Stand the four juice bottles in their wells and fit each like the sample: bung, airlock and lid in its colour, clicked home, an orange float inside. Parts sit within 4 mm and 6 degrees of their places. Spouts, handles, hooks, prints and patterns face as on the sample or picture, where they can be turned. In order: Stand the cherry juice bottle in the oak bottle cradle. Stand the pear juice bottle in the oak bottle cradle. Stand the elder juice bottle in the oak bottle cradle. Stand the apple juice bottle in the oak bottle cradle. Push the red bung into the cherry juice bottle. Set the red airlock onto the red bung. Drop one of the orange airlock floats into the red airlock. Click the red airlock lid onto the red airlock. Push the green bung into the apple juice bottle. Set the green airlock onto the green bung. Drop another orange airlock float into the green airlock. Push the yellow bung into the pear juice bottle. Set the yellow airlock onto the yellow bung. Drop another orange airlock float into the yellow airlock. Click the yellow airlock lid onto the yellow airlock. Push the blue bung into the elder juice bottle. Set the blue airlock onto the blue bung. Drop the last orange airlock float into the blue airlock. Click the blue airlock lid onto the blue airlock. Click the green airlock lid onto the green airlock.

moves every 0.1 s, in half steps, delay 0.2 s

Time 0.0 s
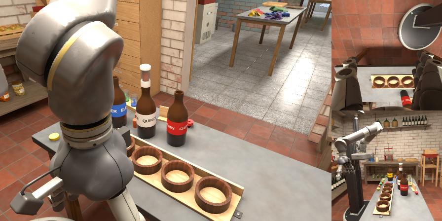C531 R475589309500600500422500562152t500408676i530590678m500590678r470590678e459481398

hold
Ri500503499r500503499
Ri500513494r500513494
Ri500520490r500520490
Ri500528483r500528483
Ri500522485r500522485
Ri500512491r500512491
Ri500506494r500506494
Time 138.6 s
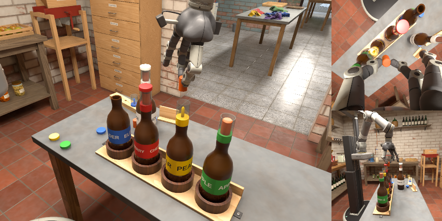C531 R513562398486599503479494598020t500477675i530595676m500520678r470595676e436448386

R501504473
R499504488
R499502496
hold
hold
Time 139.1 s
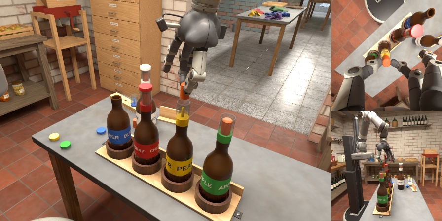C531 R513562388485599503479494598020t500477675i530595676m500520678r470595676e436447381

R500500500
hold
R500502500
R499510503
R498522504
R496530505
R495534503
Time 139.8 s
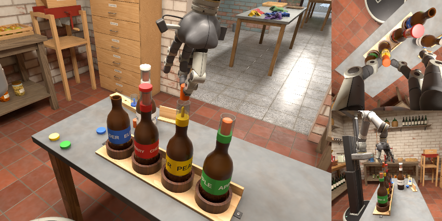C531 R513563388485599503480494598020t500477675i530595676m500520678r470595676e437447382

R497526502
R498518501t500506498m500490496
R500510500t500502499m500497499
R500504500t500499500m500501500
Rt500498500m500502500
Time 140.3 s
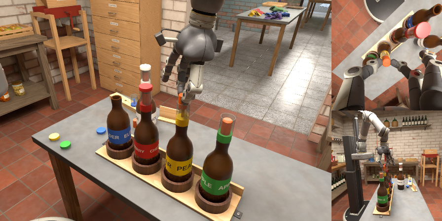C531 R512571389485599503480494598020t500477675i530595676m500520678r470595676e439449382

R500496500t500497500m500503500
R500490500t500495500m500504500
R500486500t500491500i500514493m500509500r500514493
R500482500t500493500i500520489r500520489
R500480500r500522486
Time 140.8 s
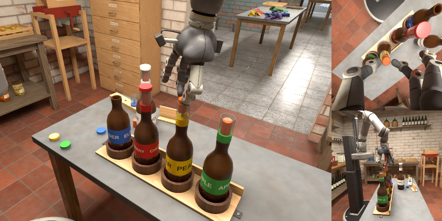C531 R512571389485599503480494598025t500474676i530595676m500523678r470595676e439449382

R500486500i500515490r500516489
Ri500512491r500511491
Ri500509493r500507494
Ri500505495
R497498499t500495500m500505500r500505496
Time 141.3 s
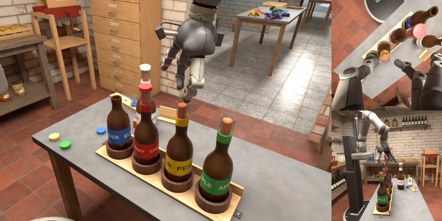C531 R512567389486599503480494598041t500467676i530619662m500531678r470622660e438448382

R491492501t500493500m500508500
R482486505m500507500
R459484511r500501499
R436484517t500498500
R416488526
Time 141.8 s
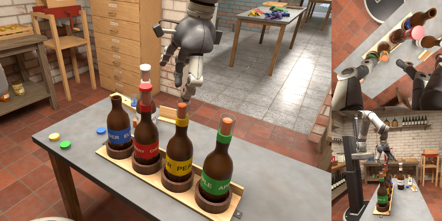C531 R510565389486599503480494598053t500461676i530624657m500537678r470625657e436446382

R403494532
R401506536
R402520538
R406532540
R409540540
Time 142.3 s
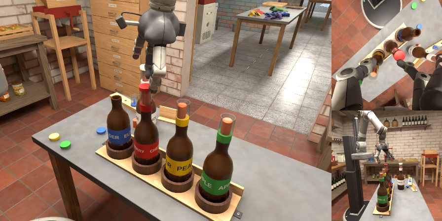C531 R488564397486599503479494598056t500460676i530624657m500539678r470625657e419436382

R415550541
R419556541
R423562540
R425564539
R427566538
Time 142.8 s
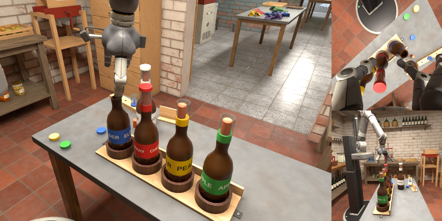C531 R463576408486599502480495598056t500460676i530624657m500539678r470625657e412432386

R427568538
R428570537502500499500
R429570539502500496500
R428570537501500494500
R426570536501500494500
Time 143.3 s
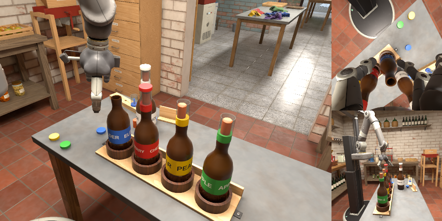C531 R442595419486599502480495598056t500460676i530624657m500539678r470625657e417437395

R426570536501500494500
R426568536500500493500
R424566535500500493500
R423566536501500494500
R422564534501502494500
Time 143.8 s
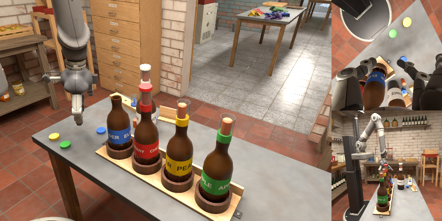C531 R422615429491600502480497598056t500460676i530624657m500539678r470625657e422448414

R420562533502500492500e477564583
R418560532502500492500e467566583
R418558532501500494500e457566578
R427550528501500497500e455558565
R440540522501500497500e461548549
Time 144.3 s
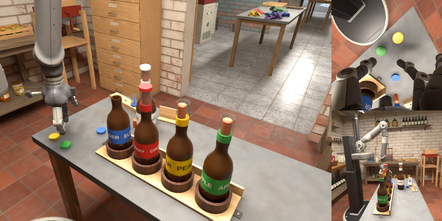C531 R400633439498600502481498598056t500460676i530624657m500539678r470625657e416466439

R460528513e475534531
R478518507
R488508503
hold
R500500500
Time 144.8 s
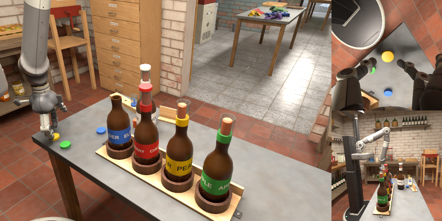C531 R386643444500600501481499598056t500460676i530624657m500539678r470625657e406478452

hold
hold
hold
R500518500t500504500m500496500
R501534502t500512500m500488500
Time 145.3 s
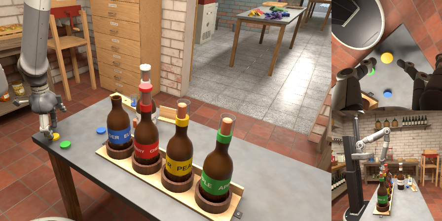C531 R386643444500600502481498598056t500460676i530624657m500539678r470625657e406478452

R501536502
R500528500t500507500m500493500
R500514500t500508498i500499502m500488497r500497502
R500504500t500519493i500497503m500470488r500495505
R500504500t500531487i500493506m500454477r500493506
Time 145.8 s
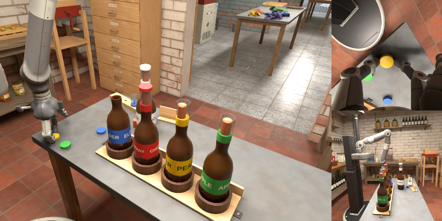C531 R386650444500600501481499598037t500469676i530624657m500529678r470625657e409486455

R500500500t500532486i500493506m500453475r500492506
R501490502t500533486i500492506m500453475r500492506
R503476501i500492506r500492506
R517462496i500492506r500492505
R533454492i500492505r500492505
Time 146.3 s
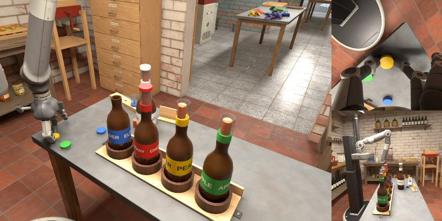C531 R386650444500600501480499598032t500471675i530618662m500527677r470616664e408485454

R551446487i500492505r500492505
R568438483i500492505r500492505
R577432479i500492505r500492504
R578432476
R578432476
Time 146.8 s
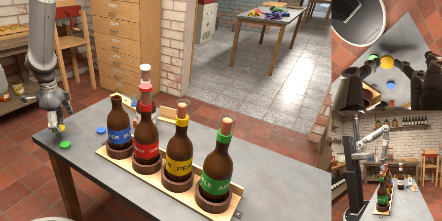C531 R397636442500600502480498598032t500471675i530605671m500527677r470603672e412469444

R576432472r500496501
R576430470
R575430468
R572430468
R570430464
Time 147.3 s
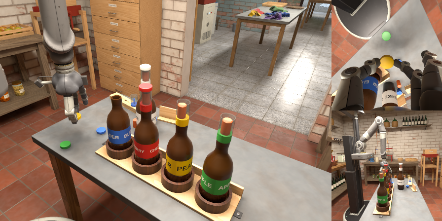C531 R419617434500600502480498598032t500471675i530599675m500527677r470595676e414449423

R569430463498498501500e469456441
R568430461
R568430461499500498500
R568430458
R568430454
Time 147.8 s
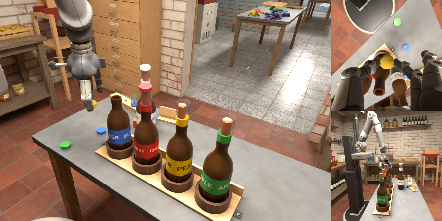C531 R438597424499600502479498598032t500472675i530599675m500527677r470594676e408436404

R567432452
R569436453
R571438451
R574442449498498501500
R577448450
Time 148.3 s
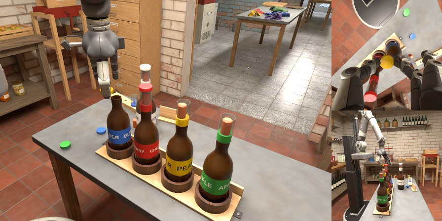C531 R457578411500600502480498598032t500472675i530599675m500527677r470594676e401429389

R585456451
R589464453
R594476457
R598486462499500498500
R601498467
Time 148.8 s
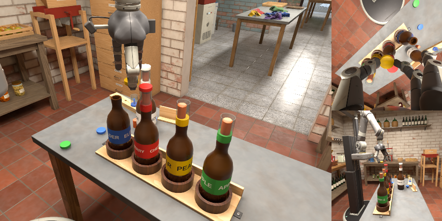C531 R479564397499600502479498598032t500472675i530599675m500527677r470594676e405430385

R598506474
R590514482
R573520489
R545520496
R523516499
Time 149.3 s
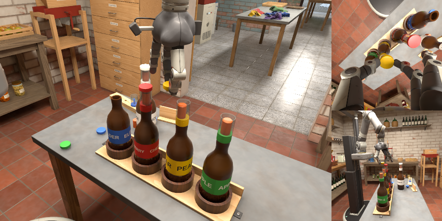C531 R506563389499600502479498598032t500472675i530599675m500527677r470594676e424439387

R508508502
R503504501
hold
hold
hold
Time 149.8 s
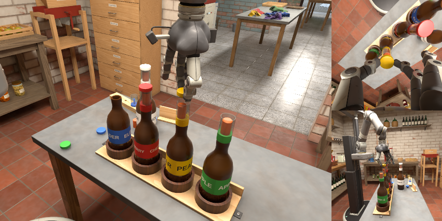C531 R513567388500600502479498598032t500472675i530599675m500527677r470594676e430444388

R498508501
R498516501
R500518500
R500516500e507506510
R500516500
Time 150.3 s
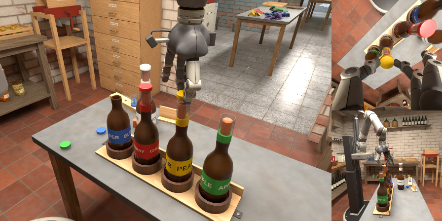C531 R513569388500600502479498598032t500472675i530599675m500527677r470594676e431444388

R498518501
R499522498
R500524500
R500532500
R500538500
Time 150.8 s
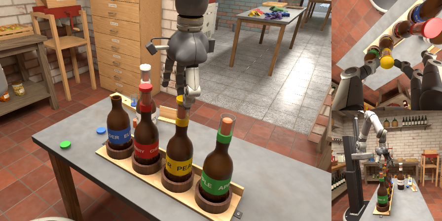C531 R513573388500600502479498598032t500472674i530599675m500527677r470594676e433446390

R498536501
hold
hold
R498522501
R498508501t500523492m500462485
R498500501t500508498m500486497
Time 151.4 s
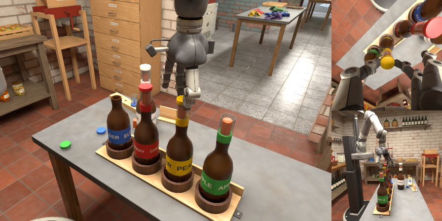C531 R513574388501600502479498598032t500473674i530599675m500528676r470594676e434446389

R498494501t500499500m500501500
Rt500499500m500502500
Rt500498499m500503499
R500488500t500497499m500503499
R499474503t500491500i500512492m500507500r500514493
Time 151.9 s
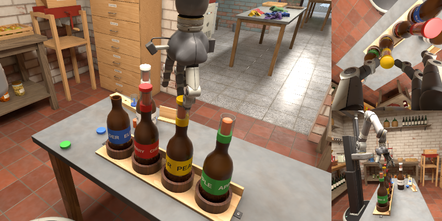C531 R513573388500600502479498598037t500470675i530599675m500531677r470594676e433446389

R499462506t500490501i500515491m500506501r500517491
R502460513i500516490m500505501r500521488
R507472534t500496501i500514489r500515490
R510490556i500508493r500512491
R512508581499496503500t500499501m500501501r500509493
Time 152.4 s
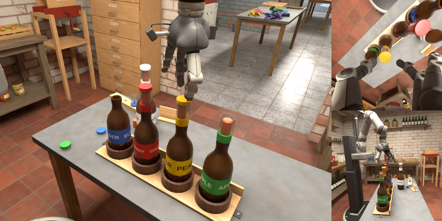C531 R513565391500600502479498598053t500460675i530615665m500537677r470613666e430443389

R514522595499490503500t500502501i500507494m500498501r500506495
R513530597501484504500t500508499i500506494m500488498r500501499
R512536596500478507500t500503500i500507494m500497500r500500499
R509540595498472508500t500511498i500503497m500484496r500500499
R508544594498468508500t500498501i500505496m500504501r500505496e534558550
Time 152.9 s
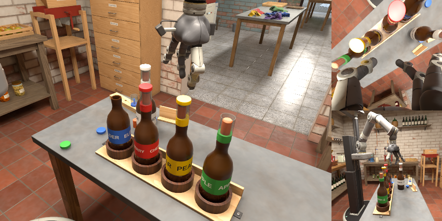C531 R516569414496600501470498595046t500463675i530620661m500532677r470621660e434449397

R504548594498468508500i500504496m500505501r500505496
R502552591497468509500t500495501
R497556587497466509500i500504496r500504496
R493560585496466508500i500505496r500502498
R486564582496468508500
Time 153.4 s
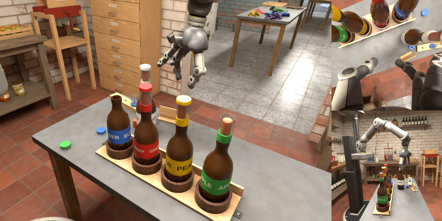C531 R518582440487599496443496582048t500463676i530621660m500534678r470623658e444466411

R478566578496468508500i500503497
R472570572495468506500
R466572567495468506500
R456574559493468507500
R450576554492468506500
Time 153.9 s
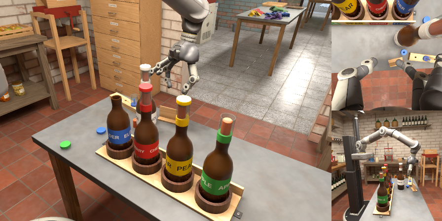C531 R512600461482597485420494560049t500462676i530625657m500535678r470625657e448488424

R447576546493468505500
R444578538493468505500
R443580530492472503500
R443580527494476502500
R453574520497484502500
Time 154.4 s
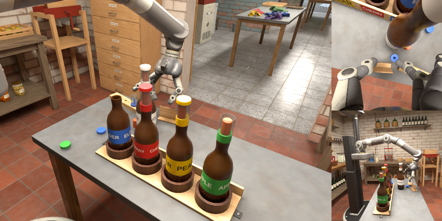C531 R499620473482595473407493536049t500462676i530625657m500535678r470625657e445506436

R467564513498492501500
R485546506
R494528502500498500500
R498512501
R498506501
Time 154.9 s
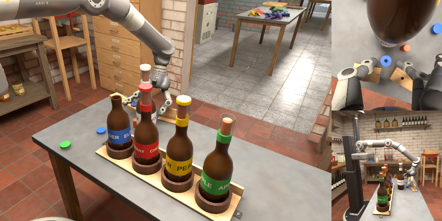C531 R488639478485593467403493523049t500462676i530625657m500535678r470625657e440519442

hold
hold
hold
R502516499
R502532499t500504500m500496500
R499536498t500512500m500488500
